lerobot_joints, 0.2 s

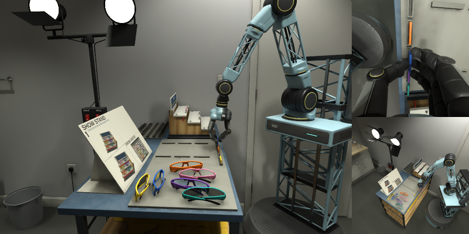R joints 6 16 -19 137 11 22 2, 472 -185 70, 9 -6 -99, 80 -59 10, 0, tips 0 -13 176, 30 9 178, 0 11 178, -30 10 178. Torso joints 443. Base. Camera 1227 709 452, -47 -85 -22, -87 49 -3
{"j1.pos": 6.3, "j2.pos": 15.9, "j3.pos": -18.9, "j4.pos": 137.3, "j5.pos": 11.0, "j6.pos": 22.1, "j7.pos": 2.0, "grip.pos": 0, "thumb_x.pos": 0.0, "thumb_y.pos": -13.0, "thumb_z.pos": 175.7, "index_x.pos": 30.3, "index_y.pos": 9.3, "index_z.pos": 177.7, "middle_x.pos": 0.0, "middle_y.pos": 10.7, "middle_z.pos": 178.4, "ring_x.pos": -30.3, "ring_y.pos": 10.0, "ring_z.pos": 177.8, "t1.pos": 443.2, "forward.pos": 0.0, "left.pos": 0.0, "turn_left.pos": 0.0}

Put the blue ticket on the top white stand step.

{"j1.pos": 7.0, "j2.pos": 14.0, "j3.pos": -20.6, "j4.pos": 136.3, "j5.pos": 8.9, "j6.pos": 24.8, "j7.pos": 1.6, "grip.pos": 0, "thumb_x.pos": 0.0, "thumb_y.pos": -4.8, "thumb_z.pos": 172.2, "index_x.pos": 30.3, "index_y.pos": 6.7, "index_z.pos": 176.7, "middle_x.pos": 0.0, "middle_y.pos": 4.7, "middle_z.pos": 176.3, "ring_x.pos": -30.3, "ring_y.pos": 7.1, "ring_z.pos": 176.8, "t1.pos": 443.2, "forward.pos": 0.1, "left.pos": 0.0, "turn_left.pos": 0.0}
